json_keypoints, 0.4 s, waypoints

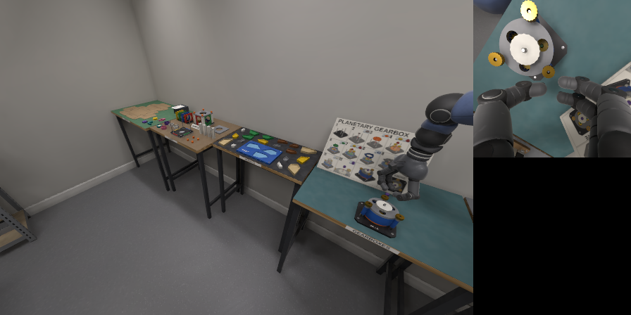R 514 -742 100, 0 2 -100, 99 -16 -1, 17, tips 0 -21 159, 15 19 160, -15 19 160. Base. Camera 140 -25 614, 82 -15 -56, -18 -98 -1
{"arm": {"points": [514.7, -743.5, 219.6, 495.9, -738.7, 99.7, 532.7, -744.5, 99.5], "thumb": [0.0, -20.6, 158.9], "index": [15.2, 19.1, 159.9], "middle": [-15.2, 19.2, 160.1]}, "base": [0.0, 0.0, 0.000]}

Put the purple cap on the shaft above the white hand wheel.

{"arm": {"points": [519.9, -753.7, 214.2, 501.4, -752.4, 94.1, 539.7, -753.5, 94.3], "thumb": [0.0, -21.1, 159.0], "index": [15.2, 19.6, 160.3], "middle": [-15.2, 19.9, 160.3]}, "base": [-0.1, 0.0, 0.000]}
